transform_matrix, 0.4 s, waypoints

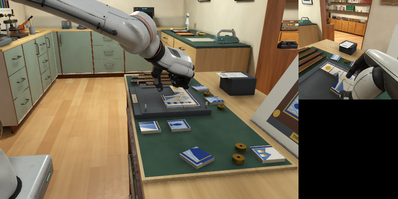R 596 230 94, 1 51 -86, 97 20 13, 24, tips 21 35 177, 21 98 178, 9 61 105, -14 57 94, -30 56 84. Base. Camera 421 -562 346, 12 93 -36, 99 -13 1
matrix: -0.237 0.971 0.010 0.596 0.836 0.199 0.511 0.230 0.495 0.130 -0.859 0.094; gripper: 0.024; thumb: 0.021 0.035 0.177; index: 0.021 0.098 0.178; middle: 0.009 0.061 0.105; ring: -0.014 0.057 0.094; little: -0.030 0.056 0.084
base: 0.000 0.000 0.000

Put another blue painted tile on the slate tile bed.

matrix: -0.558 0.795 -0.239 0.577 0.665 0.600 0.444 0.180 0.496 0.090 -0.863 0.100; gripper: 0.023; thumb: 0.021 0.035 0.176; index: 0.021 0.097 0.178; middle: 0.008 0.062 0.105
